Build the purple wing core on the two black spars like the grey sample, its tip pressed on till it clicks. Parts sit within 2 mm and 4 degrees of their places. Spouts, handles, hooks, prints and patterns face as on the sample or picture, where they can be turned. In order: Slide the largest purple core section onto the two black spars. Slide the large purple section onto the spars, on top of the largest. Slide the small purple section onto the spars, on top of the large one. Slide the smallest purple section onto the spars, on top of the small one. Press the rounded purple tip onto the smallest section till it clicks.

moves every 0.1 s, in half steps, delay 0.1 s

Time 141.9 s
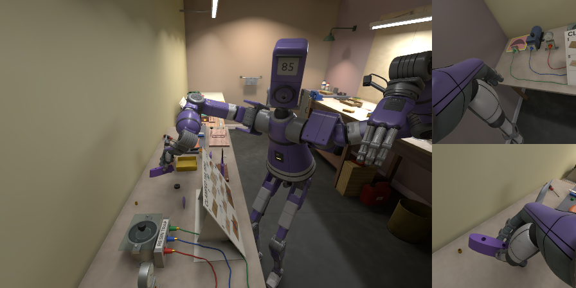C525 R442626449463590479451500587009t515533624i524557626m506556625r490543556e476563507 L601558357500600500571500570096t515512623i521394624m504394625r487393622e676551397

R521490479500488500500
hold
R500500500
R500500500
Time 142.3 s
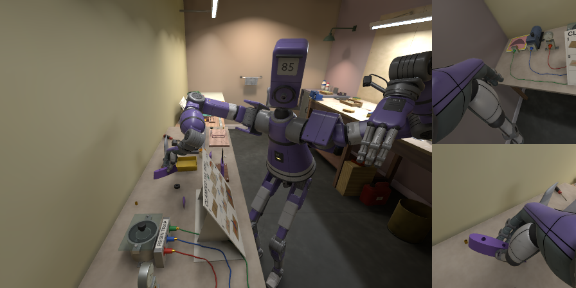C525 R446625445464590477445499583009t515533624i524557626m506556625r490543556e476561505 L601557357500600500571500570096t515512623i521394624m504394625r487393622e676551397

hold
B496498497
B487493493
B477487487
B468482482
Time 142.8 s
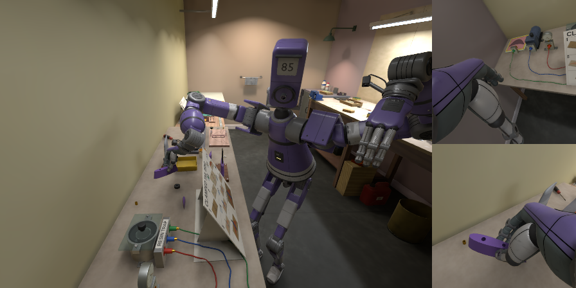C525 R446625447464591477445499584009t515533624i524557626m506556625r490543556e477561509 L600558358500600500572500569096t515512623i521394624m504394625r487393622e676551398

B460478477
B453474473
B448472471
B443469468
